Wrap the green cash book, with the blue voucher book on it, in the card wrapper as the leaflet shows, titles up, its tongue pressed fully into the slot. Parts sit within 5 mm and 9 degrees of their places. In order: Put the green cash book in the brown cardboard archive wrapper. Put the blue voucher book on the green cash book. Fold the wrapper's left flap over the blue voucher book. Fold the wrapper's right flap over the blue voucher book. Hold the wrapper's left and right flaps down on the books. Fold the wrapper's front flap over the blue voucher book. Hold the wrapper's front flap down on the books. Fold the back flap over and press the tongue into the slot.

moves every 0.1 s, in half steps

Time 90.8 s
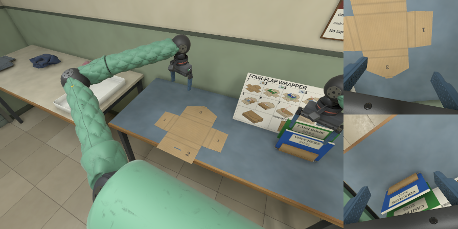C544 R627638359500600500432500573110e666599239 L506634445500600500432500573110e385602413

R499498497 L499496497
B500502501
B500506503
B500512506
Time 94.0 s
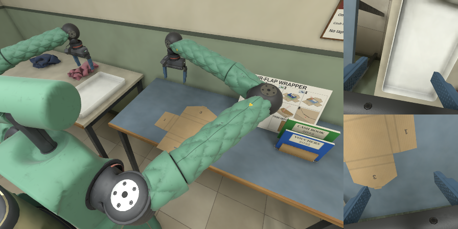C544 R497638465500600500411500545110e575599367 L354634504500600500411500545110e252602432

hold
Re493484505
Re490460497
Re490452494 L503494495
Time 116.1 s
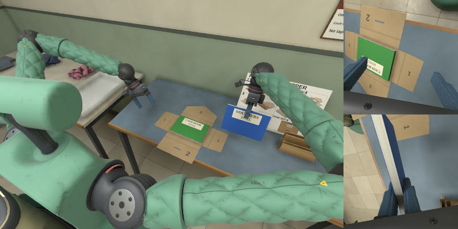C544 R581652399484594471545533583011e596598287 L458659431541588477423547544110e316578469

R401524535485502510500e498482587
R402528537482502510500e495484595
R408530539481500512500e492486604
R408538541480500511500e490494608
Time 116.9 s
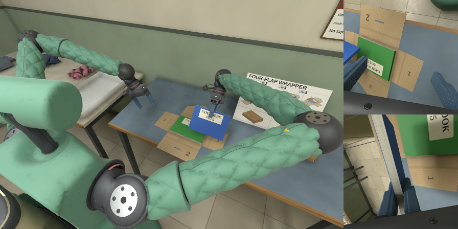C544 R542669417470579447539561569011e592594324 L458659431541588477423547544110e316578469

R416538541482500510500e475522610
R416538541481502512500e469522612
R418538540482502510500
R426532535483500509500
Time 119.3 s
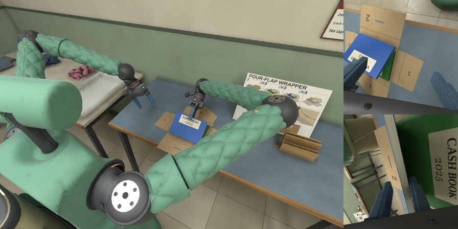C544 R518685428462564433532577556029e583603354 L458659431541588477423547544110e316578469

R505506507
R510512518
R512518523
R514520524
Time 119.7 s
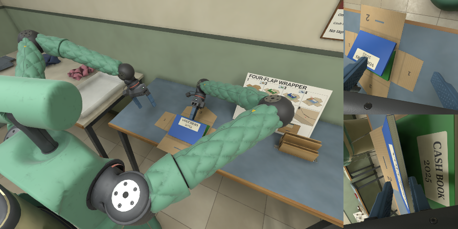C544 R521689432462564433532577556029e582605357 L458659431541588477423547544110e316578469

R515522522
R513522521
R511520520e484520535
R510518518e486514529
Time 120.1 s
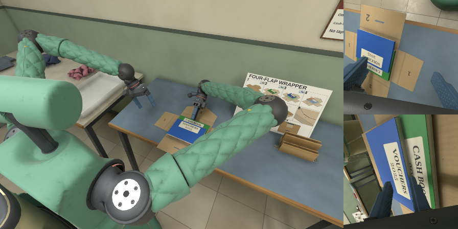C544 R524694437462564433532577556029e581608361 L458659431541588477423547544110e316578469

R509516517
R509518517
R510510515
R509504512
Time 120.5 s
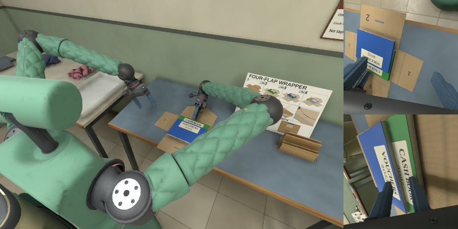C544 R526697441462564433532577556029e579610365 L458659431541588477423547544110e316578469

R505500507
R502498501
hold
hold
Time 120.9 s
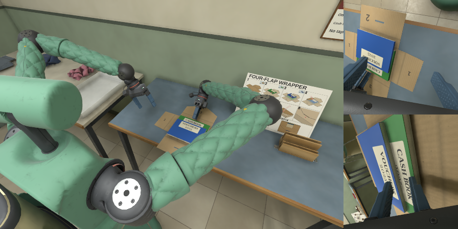C544 R526697442462564433532577556029e579611365 L458659431541588477423547544110e316578469

R506484497508488502500 L529518475507500509500
R515470495516476505540 L558540453512498514500e638452514
R522464494520470505540 L573548439517498519500e670442507
R521466492520470505540 L571548438517500519500e674448496
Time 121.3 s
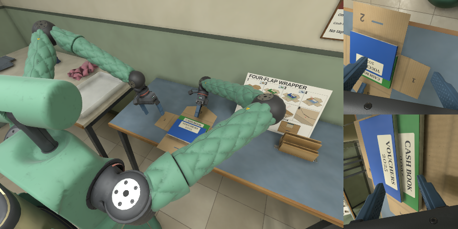C544 R530692441471571435519570569067e580608363 L470668422531594485419534547110e339569470

R519468491520470505538 L567546442517500519500
R520472489520470505500 L565546445515498518500
R522478485519470504500e507492483 L565544445516498516500e668482471
R522484483519472504500e509494480 L565544445516500516500e665488460
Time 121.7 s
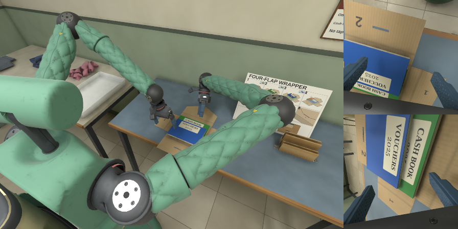C544 R535687438483579441499560580094e582604357 L485678410517598497415517549110e376560465

R524490479519470504500e513498473 L565546445517500519500e665498453
R528494477518470506500e515504470 L563550449515498518500e654512451
R529496475518470506500e518504462 L556560461512498512500
R528498472520470505500 L545572475508500507500
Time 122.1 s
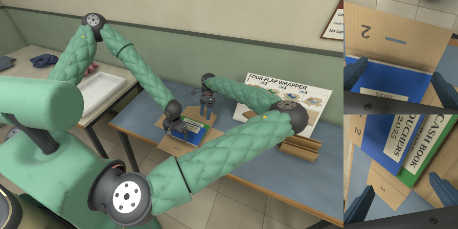C544 R542687433491586450478547586094e586602348 L498691400505600506413501549110e408559454

R528498472520470505500 L528568491
R528498472519472504500 L518554501502500501500
R528498472519472504500 L512532512
R531500472520470505500 L512512519e511524509
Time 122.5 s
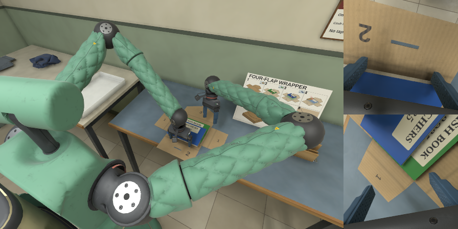C544 R548687428497593462458533584094e591604335 L503702402504600507413500550110e419567453

R531500472520470505500 L514500524e501518510
R529498471520470505500 L514498527e500520512
R529498471519470504500 L516498528
R530498473519472504500 L515496525
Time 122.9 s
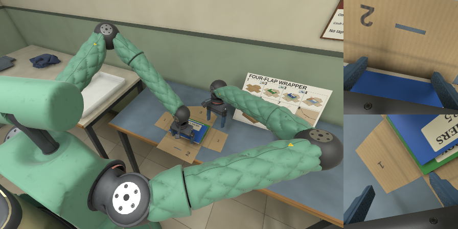C544 R555688421501597476439519577094e596606320 L507702407504600507413500550110e419569454

R527500474519472504500 L511496520
R524502475520470505500e510516439 L507496516
R519504479520470505500 L504498509
R517512482519472504500 L501498505
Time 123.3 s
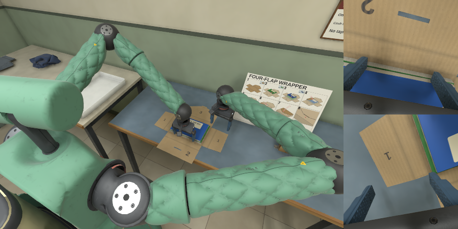C544 R561689417501600491422506563094e598609305 L508702410504600507413500550110e418570456

R515540486518472506500
R511558490518472506500
R503542495512482503500
R498512499
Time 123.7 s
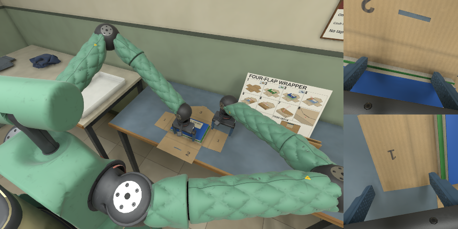C544 R563698415498600501413498549094e599616296 L509702411504600507413500550110e418571456

hold
hold
hold
hold
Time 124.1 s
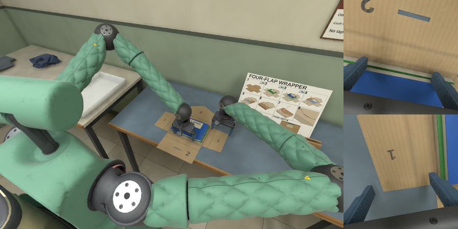C544 R563698415498600501413498550094e599616296 L509702411504600508413500550110e418571456

L495476493
L485456489500500500460
L459460515498500499460e457484514
L431472543497500501460e428492532
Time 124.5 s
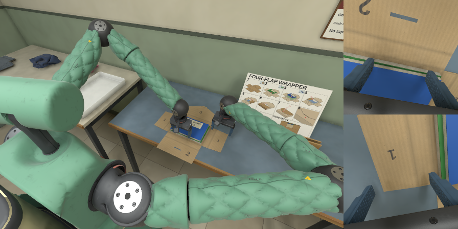C544 R563698415498600501413498550094e599616296 L503695412504600507413500550078e412566456

L419480559496500502460e417502539
L419482559496500502460e412506539
L420484562496500502460e411508538
L422488561496500502469e414510533
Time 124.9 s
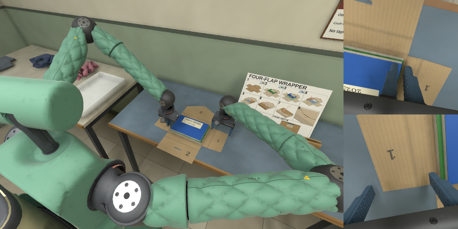C544 R563698415498600501413498550094e599616296 L486692426503600504413501550001e391565464

L423492564496500502500e413514530
L424498567496500502500e414520528
L423498568496500502500e413520526
L425504565496500502500e419528524
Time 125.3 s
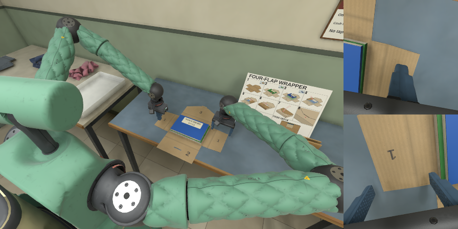C544 R563698415498600501413498550094e599616296 L470692440501600501413501550000e370566469

L438524554e428564536
L452544542499500502500e450580538
L475534523e482552522
L491508507
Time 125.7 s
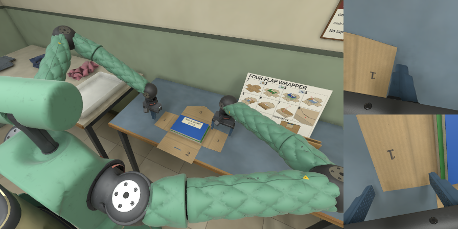C544 R563698415498600501413498550094e599616296 L462699448501600500413501550000e357577475

hold
hold
hold
hold
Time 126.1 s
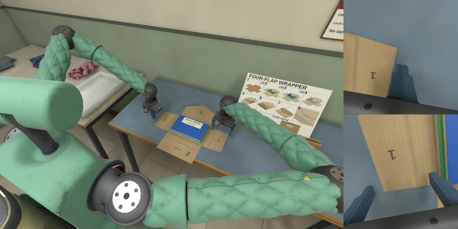C544 R563698415498600501413498550094e599616296 L462698447501600500413500550000e357576475

hold
L497498501
hold
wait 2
R498516499e500502521 L498518499
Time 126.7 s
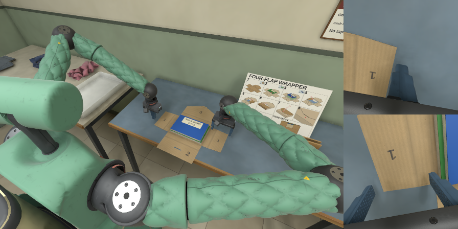C544 R563698415498600501413498550094e599616296 L462699447501600500413500550000e357576475

R498536499e501506522 L498538499e518548517
R498536499 L498538499e507564523
R497522498 L497524501500500500500e502554517
R497510498 L498510499e506534510
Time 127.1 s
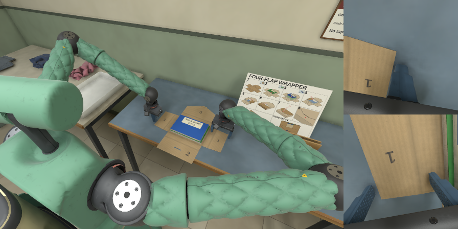C544 R563706415498600501413498550094e599617297 L462706448500600500413500550000e358585478

R497506498 L498506496
R492502502 L503502495
R488502505 L510502492
R488502505499500502500
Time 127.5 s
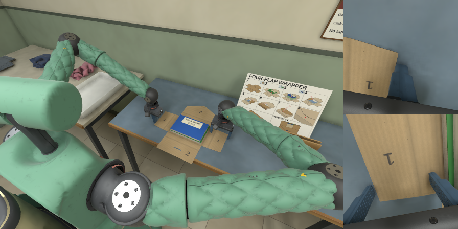C544 R562706415499600501413499550094e599618298 L463706447500600500413500550000e359586478

L504502498500500500500
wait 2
R493500500 L504502498
R492500502
L505502496
hold
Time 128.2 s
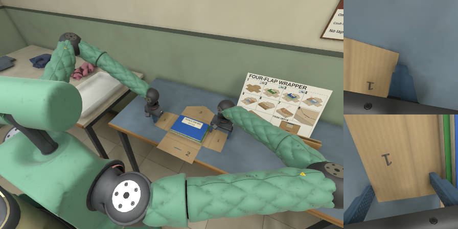C544 R562706416499600500413499550095e599618299 L463706447499600500413499550000e360586478

hold
R495494501 L501494498
R496488500 L498488499
R499492497 L493494500
R501498494 L490502501
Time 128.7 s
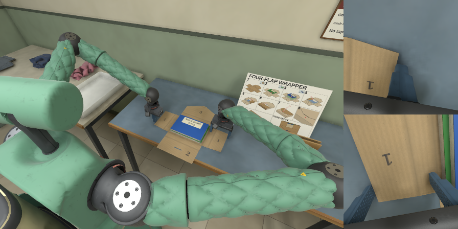C544 R562706416498600501413498550094e599618298 L463706447499600500413499550000e358586478

R498502496 L496502500
R492498502 L505498496
R491496504499500497500 L506496494
R494492503 L503492495
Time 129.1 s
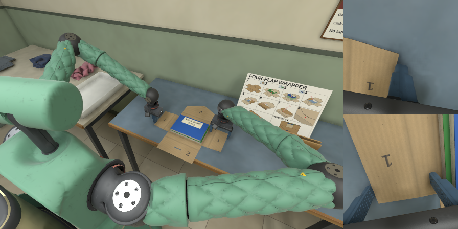C544 R562706416499600500413499550096e599618299 L463706447500600500413499550000e359586478

R491476504499500497500 L505478496
R489464503 L506466494
R489472503 L505472496
L502488497e510498499
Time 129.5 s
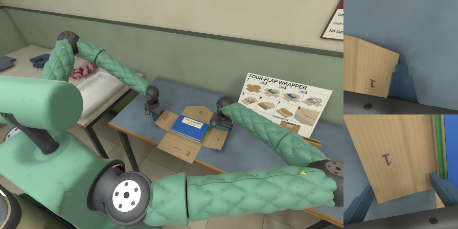C544 R561701416501600500413501550096e599616299 L463701446499600500413499550000e358584478

Le511504502
hold
R493494500501500503500 L501496498
R488480505501500505500 L506484494499500495500
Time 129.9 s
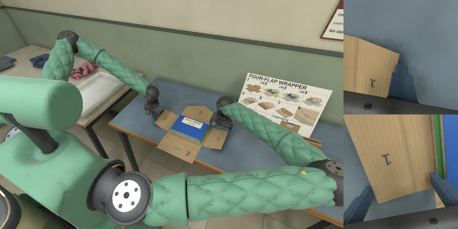C544 R561701416501600500413501550096e599616299 L464701446499600500413499550000e359583477

R482464508506500510500 L512470491494500490500
R470448515512500519500 L526456483489500480500
R457440521516500528500e501500487 L540452475484500472500
R450446526519500534500e501502491 L550462469482500468500e475538511
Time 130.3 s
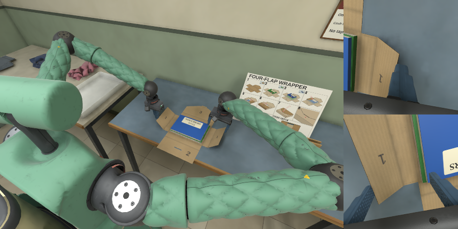C544 R556691419488599506414487549095e599615296 L469693443512599493414514549000e352585478

R452464527519502534500 L553482469481500466500e482550515
R465496521518502532500 L541516478481500466500e474574520
R477524512515500525500 L521546487480500467500e464596523
R488536505510500515500 L506556494482500471500e461596519
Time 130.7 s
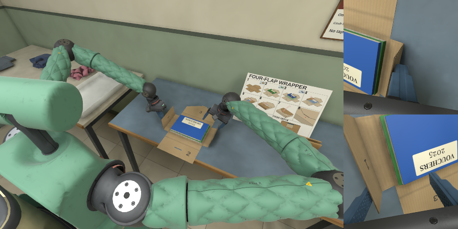C544 R548690423467593519420462546094e599619293 L478696438535592480420540545000e346598481

R493532500502500504500 L498542499486500476500e465576512
R490512501494500490500 L500514496493500484500
R482490508487500479500 L511486490496500491500
R467478517484500472500 L531470479
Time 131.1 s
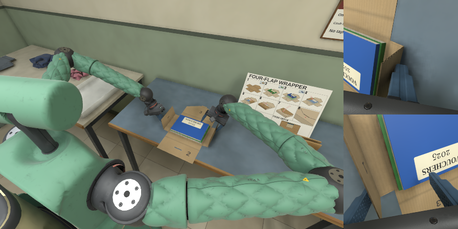C544 R546694425472595515418469548094e599618297 L479700438546585474426553542000e340606482

R453476526484500472514 L546470469
R455476525488500477500 L554466464e569484501
R464478518491500481500 L551464468
R468482516491500483500e486472571 L544470472499500495500
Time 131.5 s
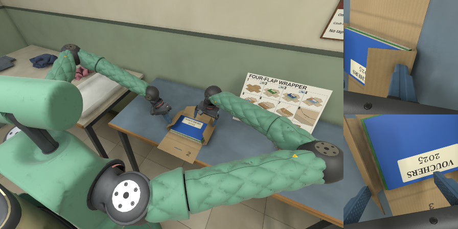C544 R538690429490599506414488550109e597611314 L490693431546585474426553542000e353602482

R465484516492500486500e485472570 L532484477497500494500
R467488517494500487500 L522498483495500493500
R474498513494500490500 L517506487496500491500
R476500514497500494500 L516516489494500490500
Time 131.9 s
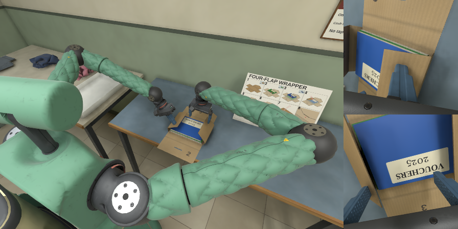C544 R532688433499600501413499550109e594606325 L496693427550582471429558541000e357604483

R476504514 L512520491495500493500
R473512514 L506516494
R472520512 L499504497499500497500
R473532510
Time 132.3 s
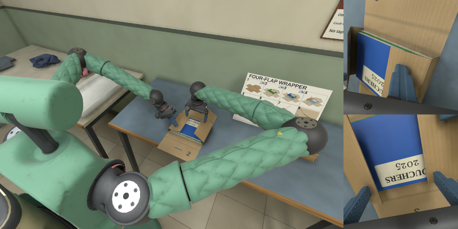C544 R527691436500600500413500550109e593606332 L498696426553579469431561539000e358608484

R478538510e491516539
R488532505500500500500
R495522501
R498512499
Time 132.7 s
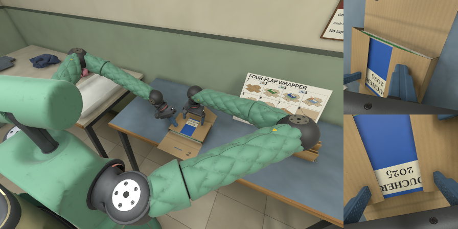C544 R524699437500600500413500550108e592608336 L498696426553579469432562539000e358608484

hold
L498496499
hold
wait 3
L499496497
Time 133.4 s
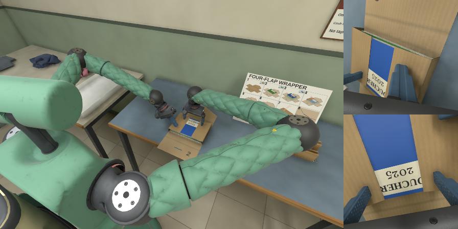C544 R524699437500600500413500550108e592609336 L498696426553579469432561539000e358608484

hold
hold
hold
R498506499 L484476479504500505500e510476494
R498508499 L472458456507500511500e515446490
